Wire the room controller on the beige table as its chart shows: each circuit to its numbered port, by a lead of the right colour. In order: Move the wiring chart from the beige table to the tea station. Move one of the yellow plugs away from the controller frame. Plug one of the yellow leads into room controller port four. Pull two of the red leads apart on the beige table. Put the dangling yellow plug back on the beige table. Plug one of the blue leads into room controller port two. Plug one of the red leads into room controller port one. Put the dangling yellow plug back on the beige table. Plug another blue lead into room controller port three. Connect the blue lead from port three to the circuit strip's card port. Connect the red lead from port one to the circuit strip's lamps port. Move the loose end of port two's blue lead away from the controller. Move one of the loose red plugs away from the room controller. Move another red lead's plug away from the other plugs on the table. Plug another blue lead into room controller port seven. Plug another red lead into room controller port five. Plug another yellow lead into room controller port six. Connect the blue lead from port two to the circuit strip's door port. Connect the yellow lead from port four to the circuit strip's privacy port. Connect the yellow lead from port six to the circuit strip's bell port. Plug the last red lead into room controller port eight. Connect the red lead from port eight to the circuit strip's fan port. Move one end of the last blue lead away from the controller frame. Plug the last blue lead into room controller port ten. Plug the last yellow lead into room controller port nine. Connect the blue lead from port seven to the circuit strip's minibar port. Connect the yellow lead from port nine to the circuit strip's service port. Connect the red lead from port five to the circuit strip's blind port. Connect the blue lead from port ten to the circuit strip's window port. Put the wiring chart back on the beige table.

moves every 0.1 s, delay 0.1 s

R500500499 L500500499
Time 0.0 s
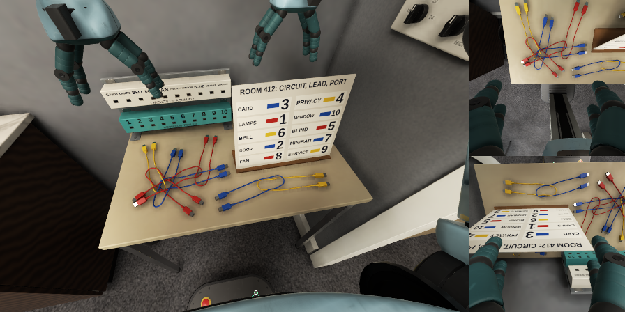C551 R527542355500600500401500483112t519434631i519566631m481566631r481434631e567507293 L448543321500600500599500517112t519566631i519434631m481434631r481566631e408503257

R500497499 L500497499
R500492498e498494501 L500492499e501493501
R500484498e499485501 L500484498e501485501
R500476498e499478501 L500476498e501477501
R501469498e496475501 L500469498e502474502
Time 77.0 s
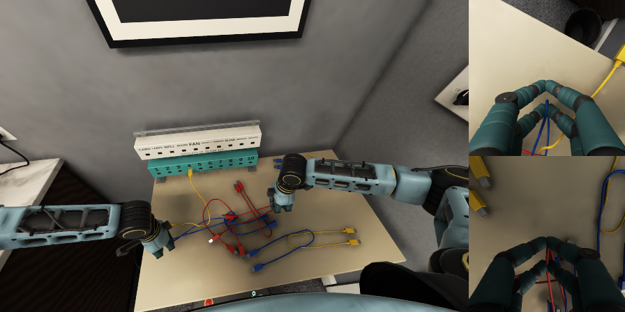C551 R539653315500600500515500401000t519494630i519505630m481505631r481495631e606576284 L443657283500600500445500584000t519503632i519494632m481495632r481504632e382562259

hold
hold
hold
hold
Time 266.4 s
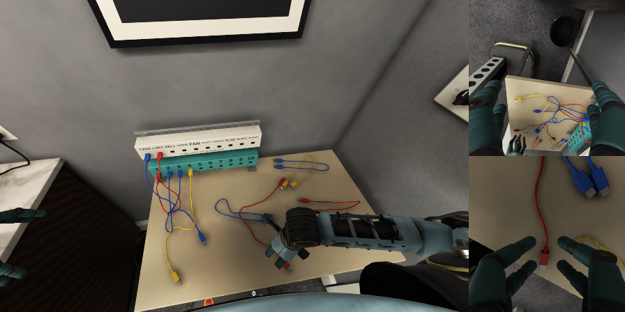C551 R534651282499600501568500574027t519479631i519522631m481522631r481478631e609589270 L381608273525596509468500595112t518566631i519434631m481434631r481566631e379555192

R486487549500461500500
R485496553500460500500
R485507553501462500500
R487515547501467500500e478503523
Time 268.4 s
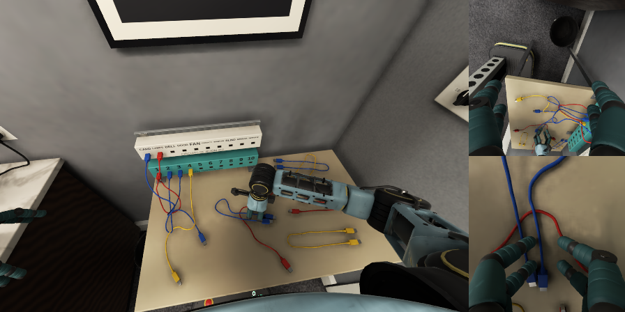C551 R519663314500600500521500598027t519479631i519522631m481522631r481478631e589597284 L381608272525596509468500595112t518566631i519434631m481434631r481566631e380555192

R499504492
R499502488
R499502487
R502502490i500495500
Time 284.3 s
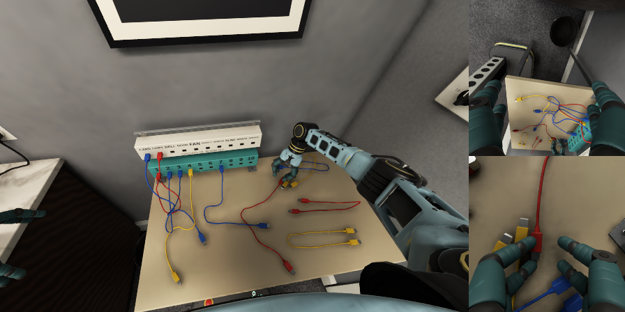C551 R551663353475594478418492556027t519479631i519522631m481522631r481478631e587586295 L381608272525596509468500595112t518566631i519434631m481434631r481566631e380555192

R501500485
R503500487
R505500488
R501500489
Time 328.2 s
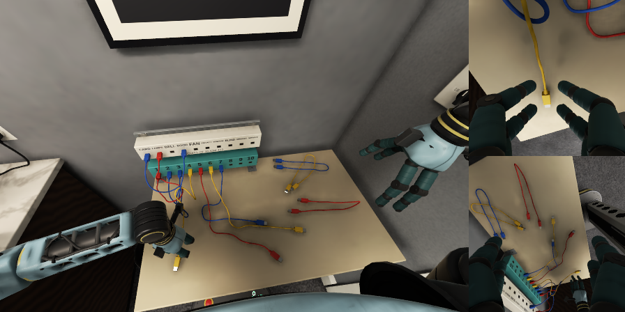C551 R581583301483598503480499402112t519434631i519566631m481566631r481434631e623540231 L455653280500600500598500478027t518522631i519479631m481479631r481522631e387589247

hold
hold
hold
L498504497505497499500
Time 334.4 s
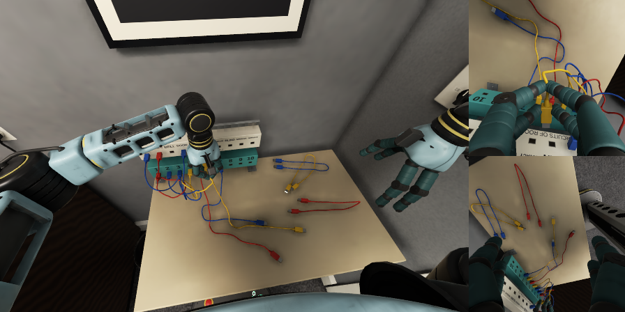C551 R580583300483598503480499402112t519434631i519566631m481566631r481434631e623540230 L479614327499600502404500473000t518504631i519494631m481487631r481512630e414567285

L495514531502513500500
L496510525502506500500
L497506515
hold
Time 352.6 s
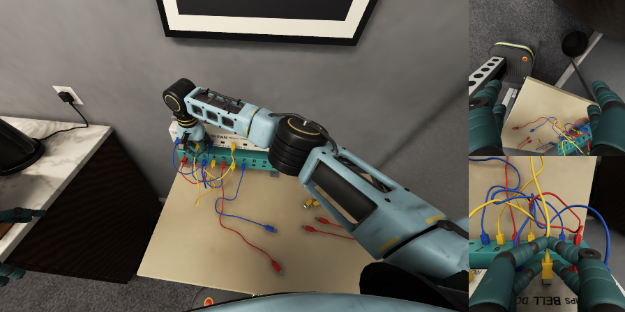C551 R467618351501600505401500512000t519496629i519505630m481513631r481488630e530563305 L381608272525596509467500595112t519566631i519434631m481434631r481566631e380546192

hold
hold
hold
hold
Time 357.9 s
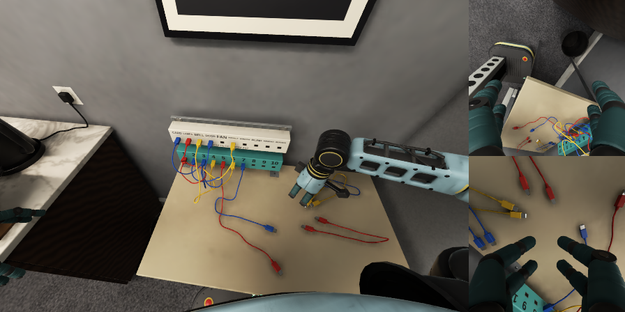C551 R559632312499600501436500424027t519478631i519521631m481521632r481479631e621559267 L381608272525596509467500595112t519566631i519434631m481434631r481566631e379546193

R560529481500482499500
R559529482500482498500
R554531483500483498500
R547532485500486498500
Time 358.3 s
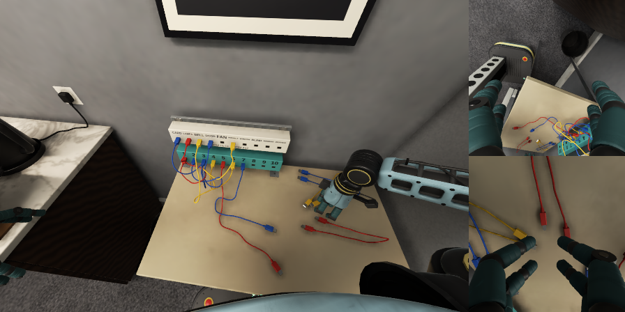C551 R579643306500600500454500411027t519478631i519521631m481521632r481479631e625552254 L381608272525596509467500595112t519566631i519434631m481434631r481566631e379546193

R532530489500491499500
R517525494500495499500
R506516498
R502508499
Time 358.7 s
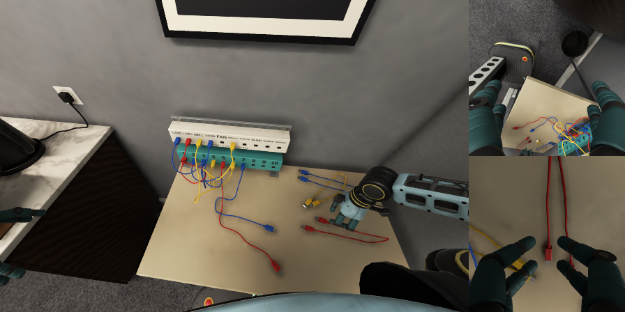C551 R590653303501600500463500407027t519478631i519521631m481521632r481479631e625552254 L381608272525596509467500595112t519566631i519434631m481434631r481566631e379546193

hold
R500500499
hold
hold
hold
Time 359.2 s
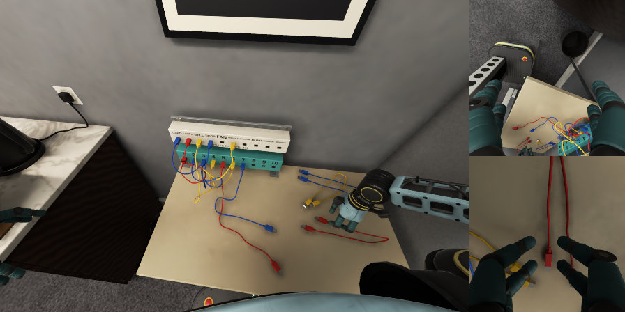C551 R590654303501600500464500407027t519478631i519521631m481521632r481479631e625552254 L381608272525596509467500595112t519566631i519434631m481434631r481566631e379546193

hold
R499500500
hold
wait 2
R499502497505501498500t500506500i500495500m500494500r500506500
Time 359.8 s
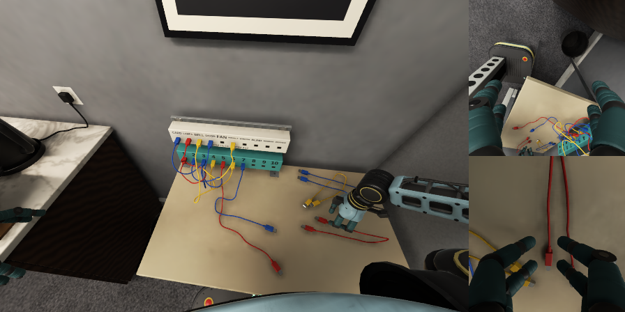C551 R590654303501600500464500407027t519478631i519521631m481521632r481479631e625553254 L381608272525596509467500595112t519566631i519434631m481434631r481566631e379546193

R497505495509502496500
R495508492514503493500t500505500i500495500
R493510491516503492500t500504499i500495499m500494498r500505498
R492511491518503491500t500501500i500498500m500499500r500501500
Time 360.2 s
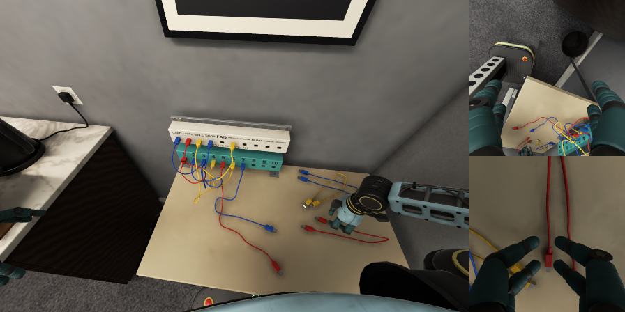C551 R589656302507599510462512408016t519484631i519516631m481516631r481484631e625552253 L381608272525596509467500595112t519566631i519434631m481434631r481566631e379546193

R492511492518503492500
R493510494514503494500
R495510496509502497500
R498510498
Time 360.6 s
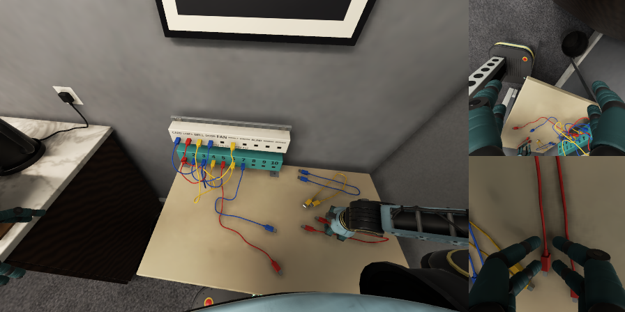C551 R586660300516595528460532414014t519485631i519515631m481515631r481485631e624556256 L381608272525596509467500595112t519566631i519434631m481434631r481566631e379546193

R500509499502500499500
R501505501
R502502502501500499500
R503502504
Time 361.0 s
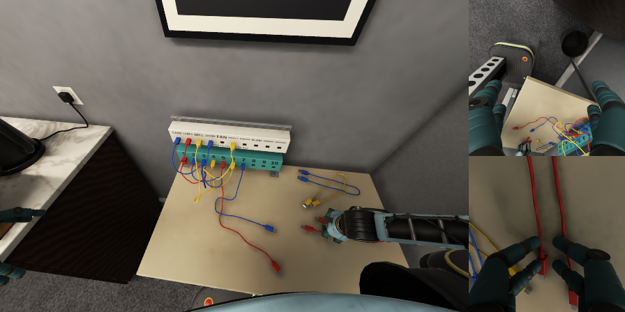C551 R586662300518593531460535415014t519485631i519515631m481515631r481485631e624557257 L381608272525596509467500595112t519566631i519434631m481434631r481566631e379546193

R503502505
R503501505499500501500
R503501505498500501500
R503501505497500501500
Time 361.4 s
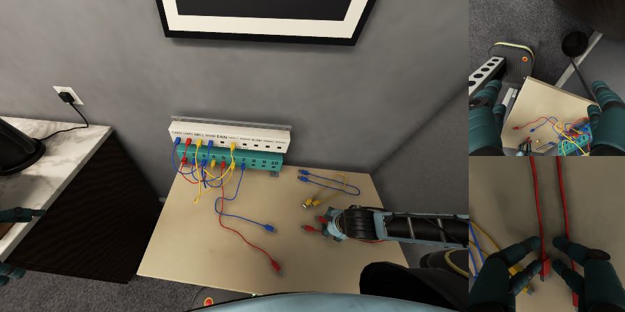C551 R587662301518593531460536415014t519485631i519515631m481515631r481485631e624557257 L381608273525596509467500595112t519566631i519434631m481434631r481566631e380546193

R503502505496500502500
R504502506494500502500
R504502506492500504500
R504502507488500505500r500502500
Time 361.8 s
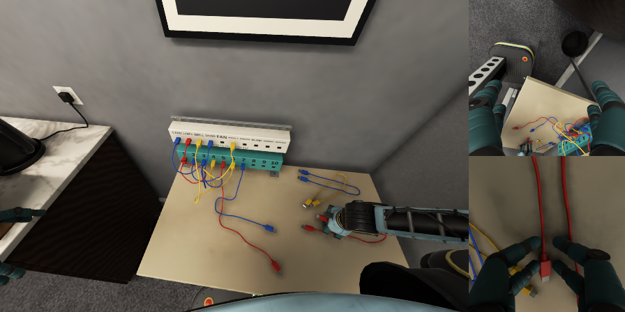C551 R588663303516595526460530414014t519485631i519515631m481515631r481483632e624557257 L381608272525596509467500595112t519566631i519434631m481434631r481566631e379546193

R504501507485500506500
R504502507482500508500r500502499
R503503506481500509500
R502502505486500507500
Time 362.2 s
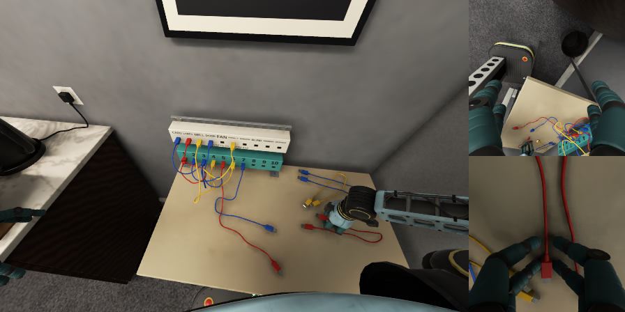C551 R589664305508599508458511410014t519485631i519515631m481515631r481484631e623558259 L381608272525596509467500595112t519566631i519434631m481434631r481566631e380546193

hold
hold
Rm500499499
R500500499500500500500r500501500
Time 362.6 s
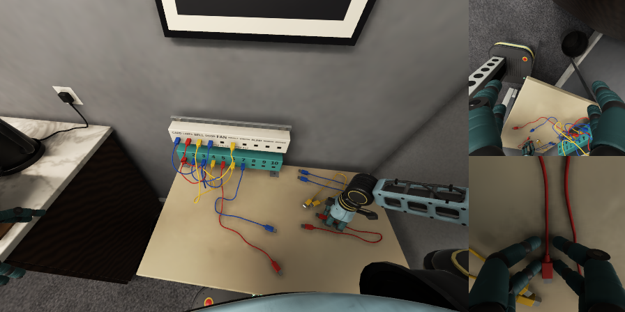C551 R589664306503600499458500409014t519485631i519515631m481516631r481485631e623559261 L381608272525596509467500595112t519566631i519434631m481434631r481566631e379546193

hold
hold
Rm500499500
Rt500506500i500495500m500501500r500501500
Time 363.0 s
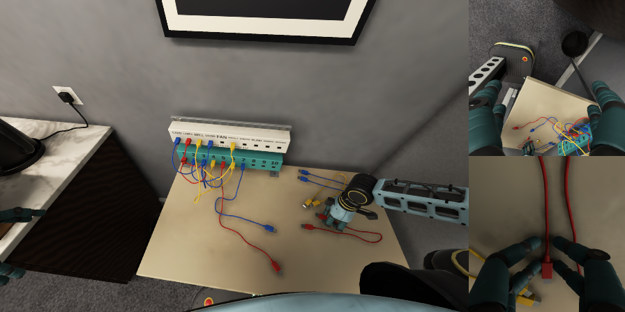C551 R589664306503600499458500409014t519485631i519515631m481516631r481485631e623559261 L381608272525596509467500595112t519566631i519434631m481434631r481566631e379546193

R501501499r500499500
Rt500506500i500495500r500499500
Rt500506500i500495500r500499500
Rt500505500i500495500
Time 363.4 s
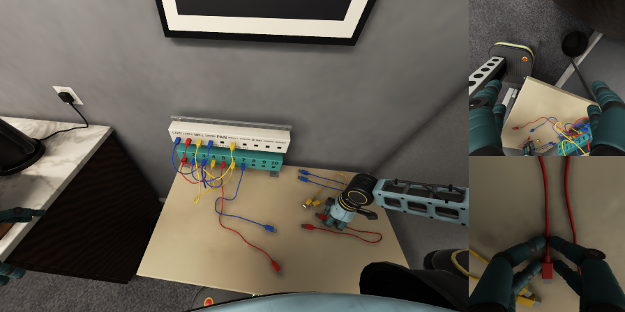C551 R589664306503600499458500409001t519492631i519509631m481516631r481485631e623559261 L381608272525596509467500595112t519566631i519434631m481434631r481566631e379546193

R501501499500500501500t500505500i500495500
Rt500507499i500494499
R501501499501500502500i500493499
R500502499501500502500i500492499
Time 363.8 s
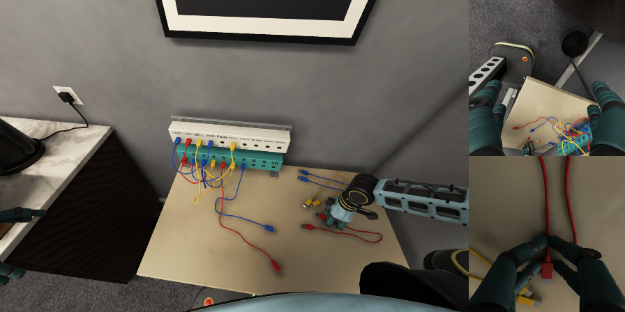C551 R589664306502600499458500409000t519494633i519509633m481516631r481484631e623559260 L381608272525596509467500595112t519566631i519434631m481434631r481566631e380546193

R500502499t500511494i500484492m500488496r500512495
Rt500522487i500470481m500473487r500528486
Rt500530479i500459467m500462475r500538475
Rr500537475
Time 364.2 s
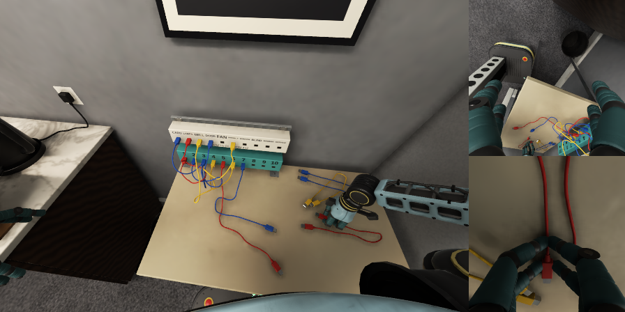C551 R589664306501600500458500409000t519497631i519507632m481514630r481488630e623559260 L381608273525596509467500595112t519566631i519434631m481434631r481566631e379546193

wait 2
R501496499
R500489499
R496476500500502500500
R489466499500505500500
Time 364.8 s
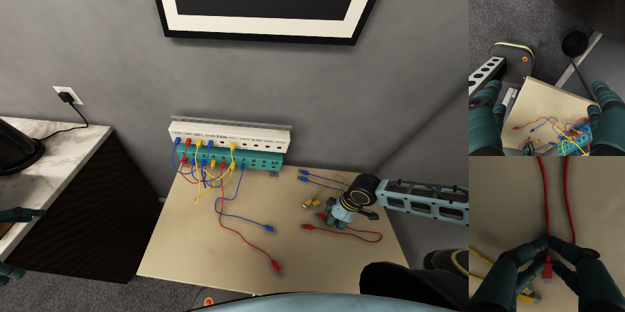C551 R589662305501600499458500409000t519497631i519507632m481514630r481488630e624557259 L381608272525596509467500595112t519566631i519434631m481434631r481566631e379546193

R473467499501512500500
R457474498500519501500
R444482499500524501500
R439487500500527500500
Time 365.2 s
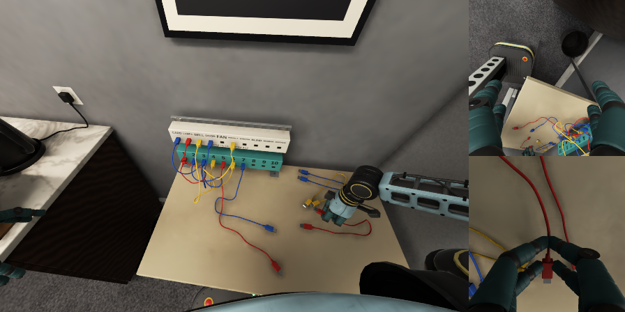C551 R579652306501600500444500417000t519497631i519507632m481514630r481488630e623557260 L381608273525596509467500595112t519566631i519434631m481434631r481566631e379546193

R437489500500528500500e486522536
R438488501500528500500e481524539
R441486509501528501500e477522541
R444484516501528501500e474521541
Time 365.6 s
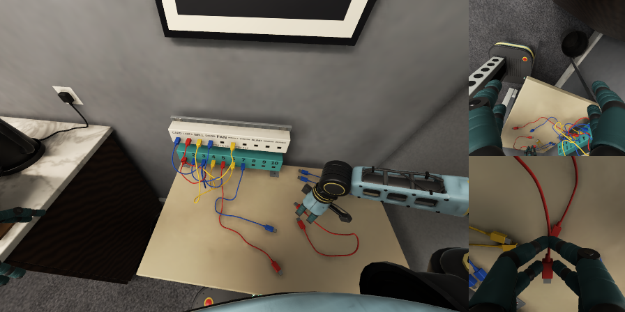C551 R557648306501600500420501440000t519497631i519507632m481514630r481488630e618565273 L381608272525596509467500595112t519566631i519434631m481434631r481566631e379546193

R446485525502528502500
R448486531502528502500
R449492535502529501500
R449498536502529501500
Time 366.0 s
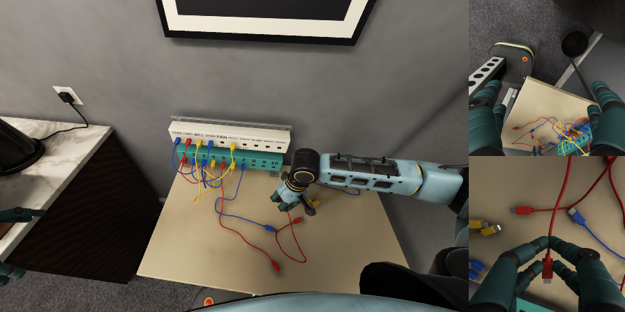C551 R539643315500600501405501469000t519497631i519507632m481514630r481488630e606572287 L381608272525596509467500595112t519566631i519434631m481434631r481566631e380546193

R450505536503528501500
R452511536503526501500
R463515537503521501500
R475516537502516500500
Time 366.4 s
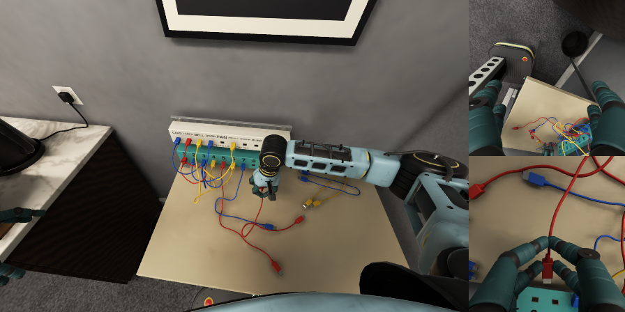C551 R522645328501600503400501502000t519497631i519507632m481514630r481488630e589579298 L381608272525596509467500595112t519566631i519434631m481434631r481566631e380546192

R489513534502509500500
R498510527
R502506517
hold
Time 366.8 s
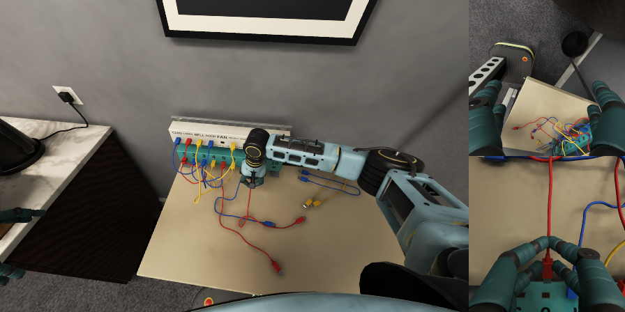C551 R517649339502600504401501513000t519497631i519507632m481514630r481488630e582581300 L381608272525596509467500595112t519566631i519434631m481434631r481566631e380546192

hold
R502500500501500501500
hold
hold
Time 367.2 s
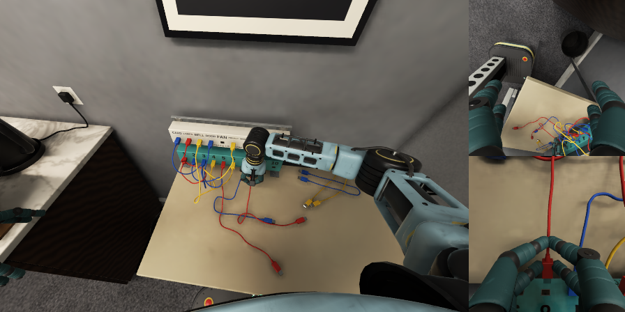C551 R517650340501600505401500513000t519497631i519507632m481514630r481488630e582581300 L381608272525596509467500595112t519566631i519434631m481434631r481566631e380546192

hold
R503496503498498500500
R505493507496497501500
R505493509496497501500
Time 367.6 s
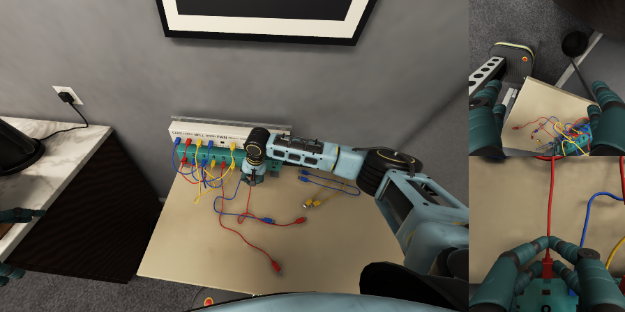C551 R518649341501600504401500512000t519497631i519507632m481514630r481488630e582581301 L381608272525596509467500595112t519566631i519434631m481434631r481566631e380546192

R504496508
R503498507
R502499506
R502500505
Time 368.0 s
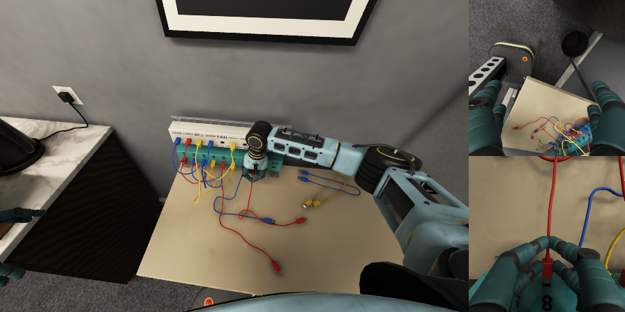C551 R519648344500600501400500510000t519497631i519507632m481514630r481488630e581580301 L381608272525596509467500595112t519566631i519434631m481434631r481566631e380546192

R502500504
hold
R501499502
hold
